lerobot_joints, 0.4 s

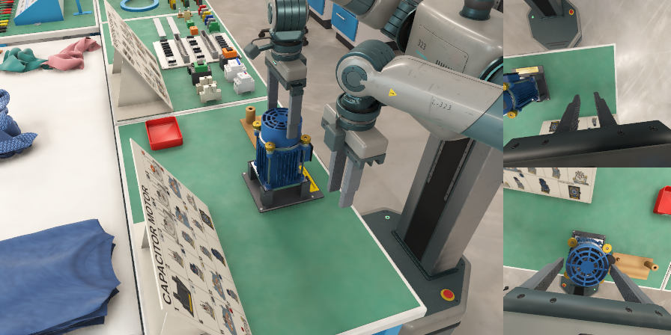R joints 118 16 -102 100 116 -82 79, 541 1 1049, 0 0 -100, 1 -100 0, 114. L joints 123 51 -107 110 112 -92 58, 539 292 1069, 1 0 -100, -3 100 0, 34. Torso joints 635. Base. Camera 878 769 1621, -24 -71 -66, -95 32 0
{"right_j1.pos": 118.0, "right_j2.pos": 15.7, "right_j3.pos": -102.1, "right_j4.pos": 99.7, "right_j5.pos": 116.0, "right_j6.pos": -82.1, "right_j7.pos": 78.5, "right_grip.pos": 89, "left_j1.pos": 123.4, "left_j2.pos": 51.1, "left_j3.pos": -106.8, "left_j4.pos": 109.9, "left_j5.pos": 112.0, "left_j6.pos": -92.0, "left_j7.pos": 58.2, "left_grip.pos": 26, "t1.pos": 635.2, "forward.pos": 0.0, "left.pos": 0.0, "turn_left.pos": 0.0}

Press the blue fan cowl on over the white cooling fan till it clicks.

{"right_j1.pos": 123.4, "right_j2.pos": 17.1, "right_j3.pos": -98.9, "right_j4.pos": 95.2, "right_j5.pos": 121.7, "right_j6.pos": -89.0, "right_j7.pos": 74.4, "right_grip.pos": 89, "left_j1.pos": 123.4, "left_j2.pos": 51.1, "left_j3.pos": -106.9, "left_j4.pos": 109.9, "left_j5.pos": 112.0, "left_j6.pos": -92.0, "left_j7.pos": 58.2, "left_grip.pos": 26, "t1.pos": 635.5, "forward.pos": -0.1, "left.pos": 0.1, "turn_left.pos": 0.0}
